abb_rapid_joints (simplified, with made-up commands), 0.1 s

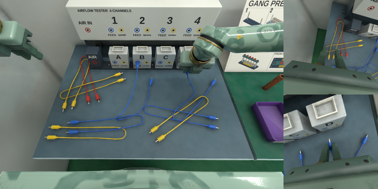R joints 104 40 -115 107 -135 74 -121, 538 -195 70, 34 -3 -94, -7 -100 0, 12. L joints 127 73 -113 123 111 -91 77, 470 337 214, 34 0 -94, -1 -100 0, 26. Torso joints 287. Base. Head 0 59. Camera 154 0 507, 51 0 -86, 0 -100 0
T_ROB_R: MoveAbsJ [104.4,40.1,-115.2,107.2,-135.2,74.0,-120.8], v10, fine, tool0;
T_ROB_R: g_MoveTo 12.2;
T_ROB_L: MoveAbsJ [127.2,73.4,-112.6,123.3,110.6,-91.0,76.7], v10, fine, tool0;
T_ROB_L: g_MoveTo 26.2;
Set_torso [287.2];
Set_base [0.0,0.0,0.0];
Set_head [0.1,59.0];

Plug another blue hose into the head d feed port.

T_ROB_R: MoveAbsJ [102.4,38.6,-114.8,102.3,-133.0,70.1,-125.4], v200, fine, tool0;
T_ROB_R: g_MoveTo 0.0;
T_ROB_L: MoveAbsJ [127.3,73.5,-112.6,123.4,110.6,-91.0,76.7], v10, fine, tool0;
Set_base [-0.1,0.0,0.0];
